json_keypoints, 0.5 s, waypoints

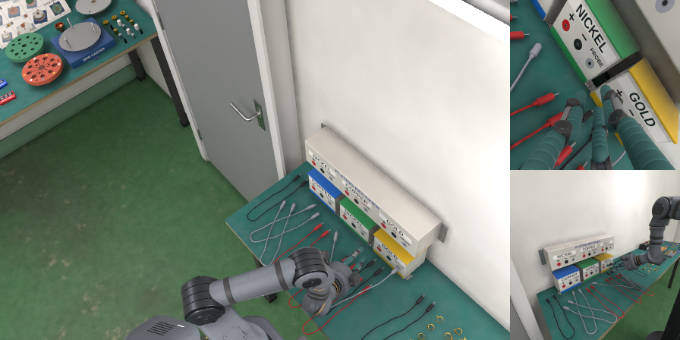R 171 -505 883, 28 -83 -48, 15 -46 88, 25. Base. Camera -430 100 2564, 53 -27 -80, -60 -79 -14
{"arm": {"points": [137.2, -405.2, 941.2, 167.4, -494.6, 863.7, 174.1, -515.2, 903.1]}, "base": [0.0, 0.0, 0.000]}

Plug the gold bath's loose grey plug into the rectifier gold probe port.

{"arm": {"points": [220.1, -404.8, 905.2, 276.9, -480.2, 827.8, 289.5, -497.8, 867.2]}, "base": [-0.1, 0.0, 0.000]}
